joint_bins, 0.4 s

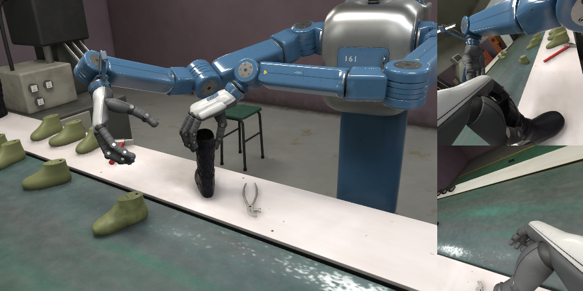R joints 71 35 -19 40 72 -100 25, 892 -450 259, -31 77 -55, 86 -2 -51, 105, tips 21 4 177, 30 130 178, 5 130 177, -18 130 173, -38 127 155. L joints 85 -3 -87 84 55 -56 45, 678 -381 173, 8 -13 -99, -62 77 -15, 54, tips 23 -26 177, 30 -99 178, 6 -103 178, -18 -102 173, -39 -99 155. Torso joints 290. Camera 1686 324 671, -78 -50 -38, -52 85 -6

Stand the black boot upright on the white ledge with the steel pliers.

128 128 128 129 128 127 129 196 128 128 128 128 128 128 128 128 128 128 128 128 128 128 128 145 131 131 134 137 128 134 155 128 136 128 128 115 128 128 117 128 128 117 128 128 112 128 126
